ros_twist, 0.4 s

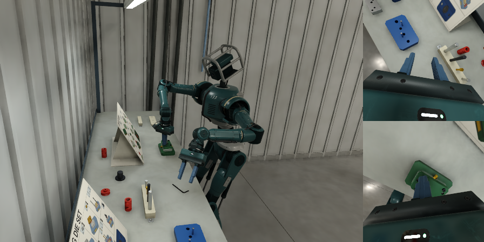R 438 38 73, 1 2 -100, 59 -80 -1, 0. L 540 613 179, 49 41 -77, 63 -78 -2, 44. Base. Camera 968 1523 817, -37 -86 -35, -92 38 6

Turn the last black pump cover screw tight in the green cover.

right_twist: {linear: {x: 0.000, y: 0.000, z: 0.000}, angular: {x: -0.02, y: 0.01, z: -2.05}}
right_gripper: {position: 0.000}
left_twist: {linear: {x: 0.000, y: 0.000, z: 0.000}, angular: {x: 0.00, y: 0.00, z: 0.00}}
left_gripper: {position: 0.044}
cmd_vel: {linear: {x: 0.000, y: 0.000}, angular: {z: 0.000}}
